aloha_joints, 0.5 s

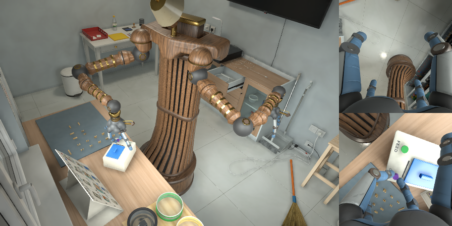R joints 37 80 -103 120 76 -83 93, 531 -70 115, -2 0 -100, 99 -15 -2, 15, tips 0 -17 179, 140 0 163, 0 18 179, -139 0 163. L joints 62 76 86 115 -79 -99 53, -153 714 211, 0 0 -100, 66 75 0, 195, tips 0 110 179, 110 0 179, 0 -110 179, -110 0 179. Torso joints 344. Base. Camera 1322 836 1279, -66 -42 -62, -58 82 6
[1.079, 1.329, 1.508, 2.015, -1.380, -1.733, 0.920, 1.00, 0.000, 0.110, 0.179, 0.110, 0.000, 0.179, 0.000, -0.110, 0.179, -0.110, 0.000, 0.179, 0.653, 1.402, -1.805, 2.092, 1.320, -1.451, 1.622, 0.08, 0.000, -0.017, 0.179, 0.140, 0.000, 0.163, 0.000, 0.018, 0.179, -0.139, 0.000, 0.163, 0.344, 0.000, 0.000, 0.000]

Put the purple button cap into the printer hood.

[1.079, 1.329, 1.508, 2.015, -1.380, -1.733, 0.920, 1.00, 0.000, 0.110, 0.179, 0.110, 0.000, 0.179, 0.000, -0.110, 0.179, -0.110, 0.000, 0.179, 0.652, 1.392, -1.815, 2.085, 1.307, -1.446, 1.620, 0.06, 0.000, -0.015, 0.179, 0.140, 0.000, 0.162, 0.000, 0.016, 0.178, -0.139, 0.000, 0.163, 0.344, 0.000, 0.000, 0.000]
